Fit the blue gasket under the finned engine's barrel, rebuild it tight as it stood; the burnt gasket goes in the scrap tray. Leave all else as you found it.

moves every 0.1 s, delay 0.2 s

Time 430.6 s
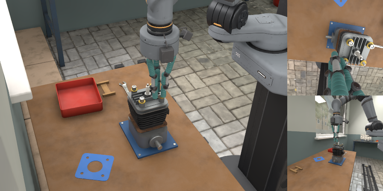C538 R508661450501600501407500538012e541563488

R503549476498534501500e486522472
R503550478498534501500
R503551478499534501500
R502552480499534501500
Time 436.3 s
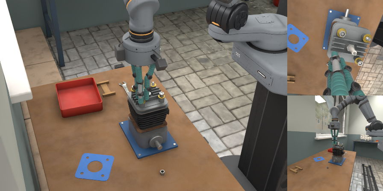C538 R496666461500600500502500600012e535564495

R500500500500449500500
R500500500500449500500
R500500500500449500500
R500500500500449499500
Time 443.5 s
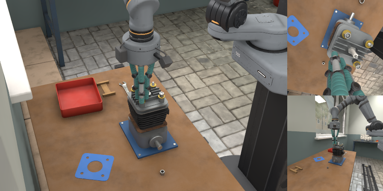C538 R496666461500600500482500598012e534564496

R500500500500447500500
R500500500500447500500
R500500500500448499500
R500500500500448499500
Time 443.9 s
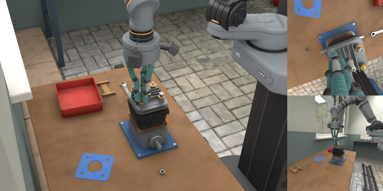C538 R496666461500600500416500555012e534565497

R500500500500447500500
R500500500500447500500
R500500500500447500500
R500500500500447500500
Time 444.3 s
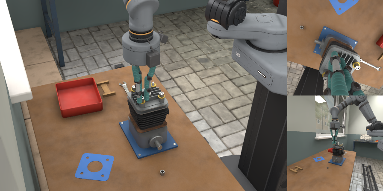C538 R496666461500600500402500478012e534566497

R500500500500447500500
R500500500500447500500
R500500500500447500500
R500500500500460500500
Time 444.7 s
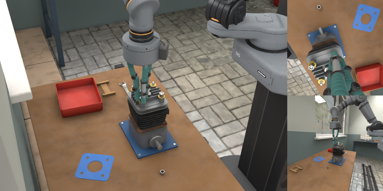C538 R496666461500600500457500410012e534566498

R500500500500481500500
hold
hold
R500500500500500500510
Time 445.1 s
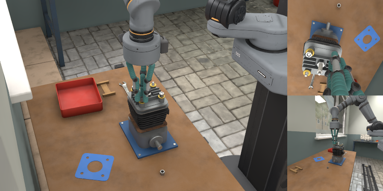C538 R496666461500600500483500401012e534566498

R500500500500500500509
hold
hold
R500500500500504500500
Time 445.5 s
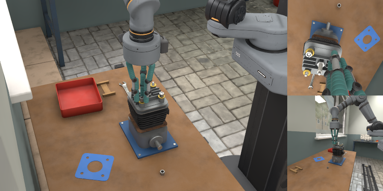C538 R496666461500600500483500401021e534566498

R500500500500522500500
R500500500500542500500
R500500500500551500500
R500500500500553500500
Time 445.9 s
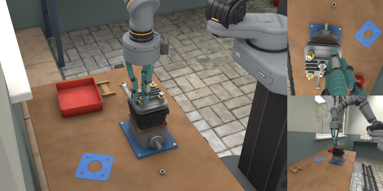C538 R496666461500600500452500412021e534566497

R500500501500553500500
R500500500500553500500e500501501
R500500500500553500500
R500500500500553500500
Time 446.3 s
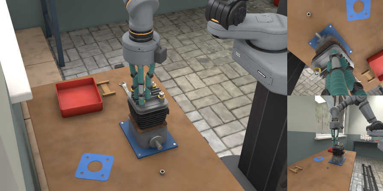C538 R496666461500600500403500474021e534566497

R500500500500553500500
R500500500501553500500
R500500500501553500500
R500500500500552501500
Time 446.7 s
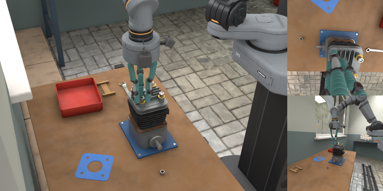C538 R496666461501600500415501552021e534565496

R500500500500552501500
R500500500500553500500
R500500500500553500500
R500500500500553500500
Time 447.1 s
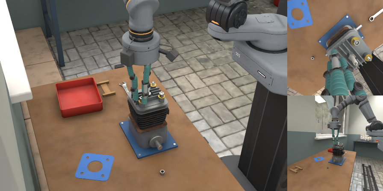C538 R496666461500600500478500598021e535564495

R500499500500553501500
R500500500501553501500e501499499
R500500500501552500500
R500500500500552500500
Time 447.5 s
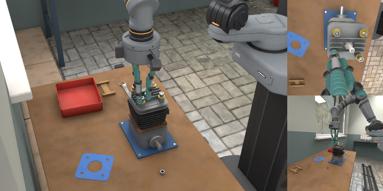C538 R496666461500600500555500583021e535564495

R500500500500553500500
R500500499500553500500
R500500500500553500500
R500500500501553501500
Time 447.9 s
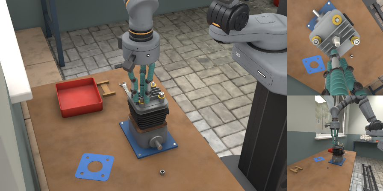C538 R496666461500600500598500518021e535563493

R500500500501553501500
R501500499500549500500
R501500500500530500500
hold
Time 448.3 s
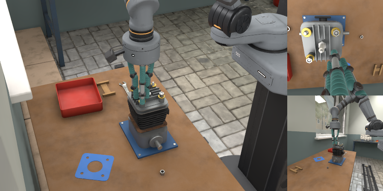C538 R496666461500600499582500443021e537562491

R500500500501501500500
R500500500500500500479
hold
hold
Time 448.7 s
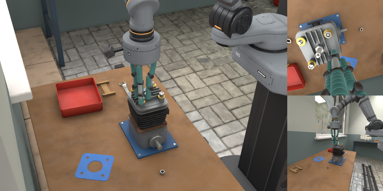C538 R496666461500600500577500436018e537562491

hold
hold
hold
R500500500500496500500
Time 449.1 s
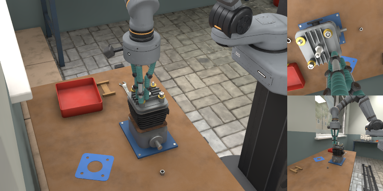C538 R496666461500600500577500436012e537562491

R500500500500478500500
R500500500500458500500
R500500500500449500500
R500500500500447500500
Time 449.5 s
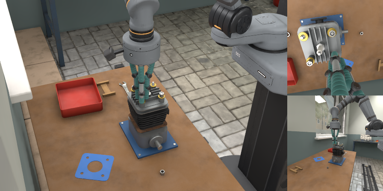C538 R496666461500600500593500464012e537562492

R500500500500447500500
R500500500500447500500
R500500500500447500500
R500500500500448499500
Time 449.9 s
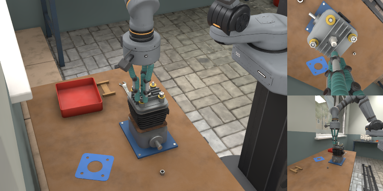C538 R496666461500600500590500543012e536563493

R500500500500448499500
R500500500500447500500
R500500500499447500500
R500500500500447500500
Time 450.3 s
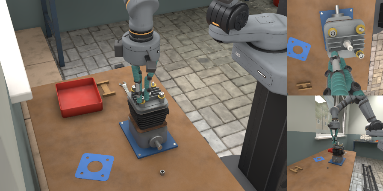C538 R496666461500600500532500595012e535564494

R500500500500447500500
R500500500500447499500e497504506
R500500500500447499500
R500500500500447499500
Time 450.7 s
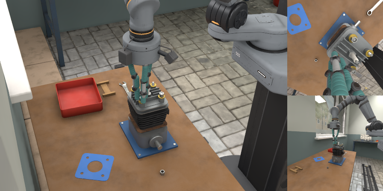C538 R496666461500600500454500589012e534565496

R500500500500448500500
R500500500500448500500
R500500500500447500500
R500500500500447499500
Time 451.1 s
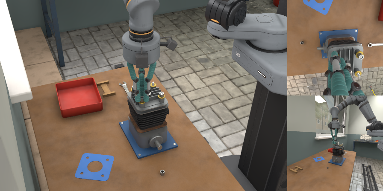C538 R496666461500600500404500528012e534565497

R500500500500447499500
R500500500500447500500
R500500500500447500500
R500500500500447500500
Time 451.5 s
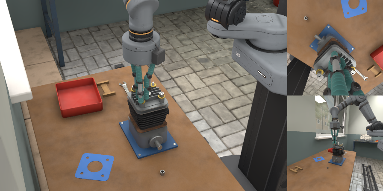C538 R496666461500600500413500450012e534566497

R500500500500447500500
R500500500500451500500
R500500500500470500500
R500500500500490500500
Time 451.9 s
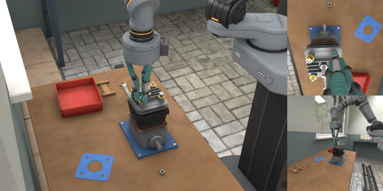C538 R496666461500600500474500403012e534566498

hold
hold
R500500500500500500510
R500500500500500500509
hold
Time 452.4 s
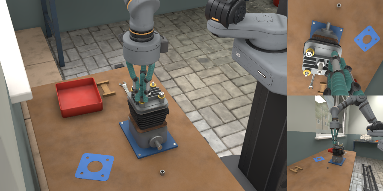C538 R496666461500600500483500402012e534566498

hold
R500500500500512500500
R500500500500533500500
R500500500500548500500
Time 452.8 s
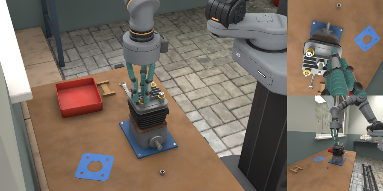C538 R496666461500600500480500402021e534566498

R500500500500552500500
R500500500500553500500
R500500500500553500500
R500500500500553500500
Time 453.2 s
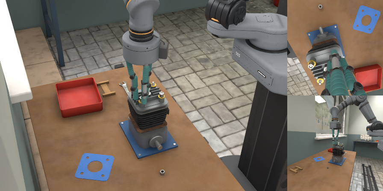C538 R496666461500600500421500438021e534566497

R500500500500553500500e500501501
R500500500500553500500
R500500501501553500500
R500500500501553500500
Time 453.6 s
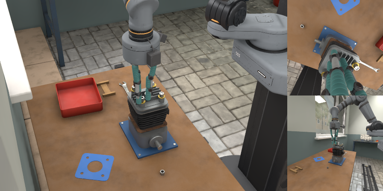C538 R496666461500600500401500514021e534566497

R500500499500552501500
R500500500500552501500
R500500501500553500500
R500500500500553500500
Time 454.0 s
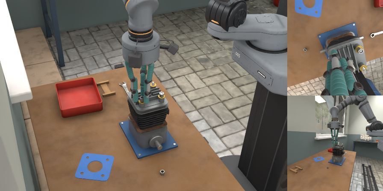C538 R496666461500600500441500581021e535565496

R500500499500553500500
R500500500500553501500
R500500500501553501500
R501500500500552500500
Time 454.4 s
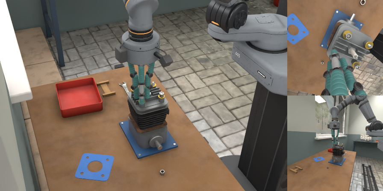C538 R496666461500600500518500598021e535564495

R500500500500552500500e500499500
R500500500500553500500
R500500501500553500500
R500500500501553500500
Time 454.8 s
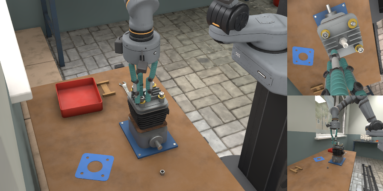C538 R496666461500600500583500555021e535563494

R500500499501553500500
R500500500501553501500
R500499500500553501500
R500500500500540500500
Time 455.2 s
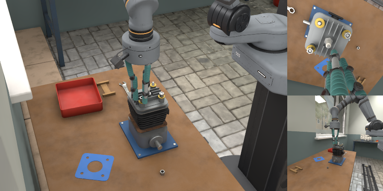C538 R496666461500600500597500478021e536563492

R500500500500519500500
hold
hold
R500500500501499500479
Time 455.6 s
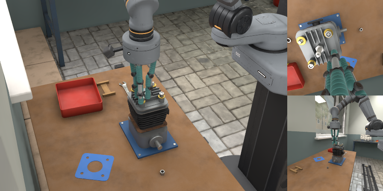C538 R496666461500600499576500435021e537562491

hold
R500500500500500500500
hold
hold
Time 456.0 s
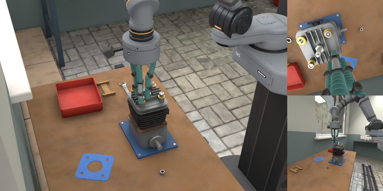C538 R496666461500600500577500436013e537562491

R500500500
R500500500500488500500
R500500500500467500500
R500500500500452500500
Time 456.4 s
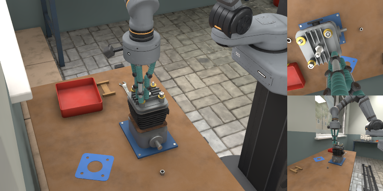C538 R496666461500600500578500438012e537562491

R500500500500448500500
R500500500500447499500
R500500500500447499500
R500500500499447500500
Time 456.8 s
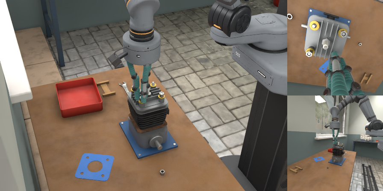C538 R496666461499600500600501504012e536563492

R500500500499447500500e497503508
R500500500500447499500
R500500500500448499500
R500500500500448500500
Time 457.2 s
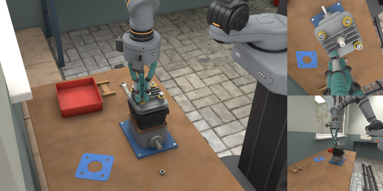C538 R496666461500600500566500575012e535564495

R500500500500447500500
R500500500500447499500
R500500500500447499500
R500500500499447500500
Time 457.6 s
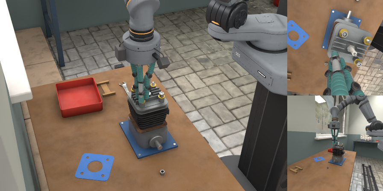C538 R496666461500600500492500600012e535564496

R500500500499447500500
R500500500500447499500
R500500500501447499500
R500500500500448500500
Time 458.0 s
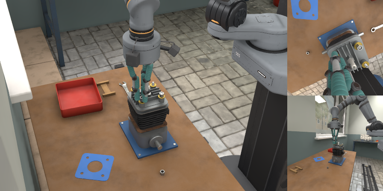C538 R496666461500600500423500563012e534565497

R500500500500448500500
R500500500500447500500
R500500500500447500500
R500500500500447500500
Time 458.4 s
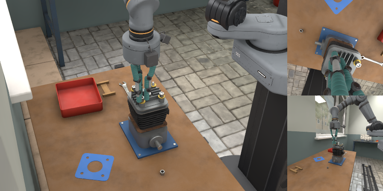C538 R496666461500600500402500478012e534566497

R500500500500447500500
R500500500500447500500
R500500500500447499500
R500500500500459499500
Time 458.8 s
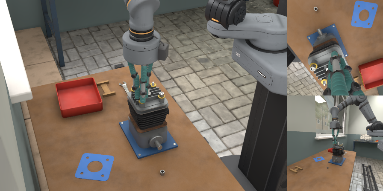C538 R496666461500600500440500420012e534566498

R500500500500481500500
hold
hold
R500500500500500500510
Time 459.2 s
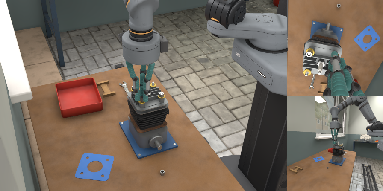C538 R496666461500600500483500401012e534566498

R500500500500500500509
hold
hold
R500500500500504500500
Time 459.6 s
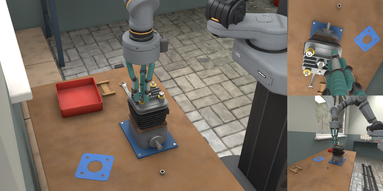C538 R496666461500600500483500401021e534566498

R500500500500522500500
R500500500500542500500
R500500500500551501500
R500500500500553501500
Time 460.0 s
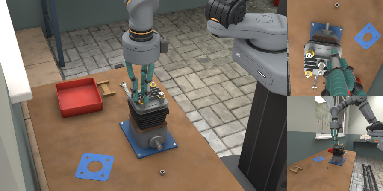C538 R496666461500600500461500408021e534566498

R500500501500553500500e499501501
R500500500500553500500
R500500500500553500500
R500500500500553500500
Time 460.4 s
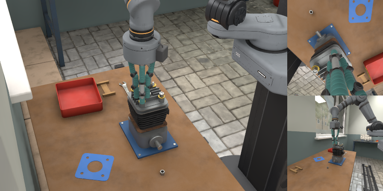C538 R496666461500600500407500464021e534566498

R500500499500553500500
R500500500500553500500
R500500500500552500500
R500500501500552500500
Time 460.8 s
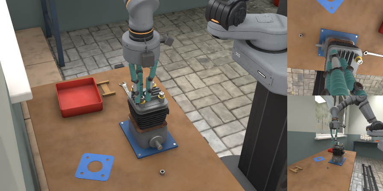C538 R496666461500600500410500543021e534565497

R500500500500553500500
R500500500501553501500
R500500500501553501500
R500500500500553500500
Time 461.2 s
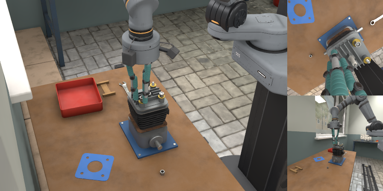C538 R496666461500600500469501595021e535564495

R500500500500553500500e500500500
R500500500500552500500
R500500500500552500500
R500500500500553501500
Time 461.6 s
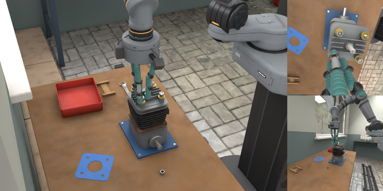C538 R496666461500600500547500588021e535564495

R501500499501553501500
R500499499501553500500
R500500500500553500500
R500500500500553501500
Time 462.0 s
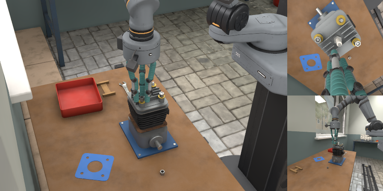C538 R496665461500600500596500528021e536563493

R500500500500553500500
R500500500500549500500
R500500500501530500500
R500500500501510500500
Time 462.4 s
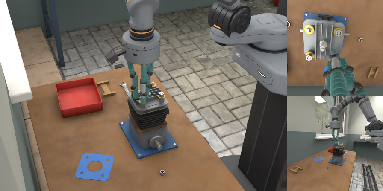C538 R496665461500600499587500450021e537562492

hold
R500500501500500500479
hold
R500500500
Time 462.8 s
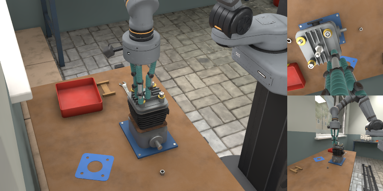C538 R496666461500600500576500436021e537562491

hold
hold
hold
R500500500500496500500
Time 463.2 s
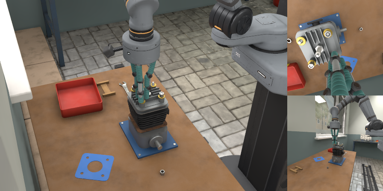C538 R496666461500600500576500436012e537562491

R500500500500477500500
R500500500500457500500
R500500500500449500500e497502507
R500500500500448500500
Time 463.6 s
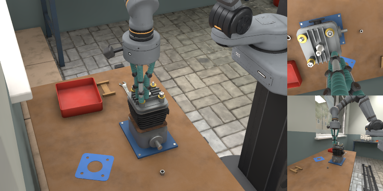C538 R496666461500600500590500456012e537563492

R500500500499448500500
R500500500500447499500
R500500500500447499500
R500500500499447500500
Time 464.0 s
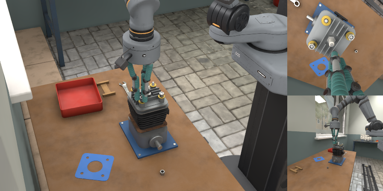C538 R496665461500600500594500533012e536563494

R500500500499447500500
R500500500500448500500
R500500500500448500500
R500500500500447499500
